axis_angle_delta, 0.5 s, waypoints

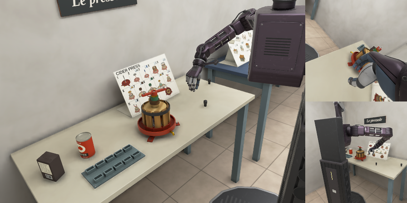R 405 -206 141, 1 15 -99, 12 98 15, 29, tips 13 19 104, 20 60 105, 5 61 105, -8 34 55, -18 33 50. Base. Camera 8 852 670, 47 -75 -47, -87 -49 -8

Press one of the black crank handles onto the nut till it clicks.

position: -3.3 -8.0 -8.0; rotation: -0.76 0.13 -0.64 11.1; gripper: 3.4; thumb: 0.0 -0.4 0.0; index: 0.0 0.2 0.0; middle: 0.0 0.2 0.0; ring: 0.0 0.0 0.0; little: 0.0 0.0 0.0
base: 0.0 0.0 0.0
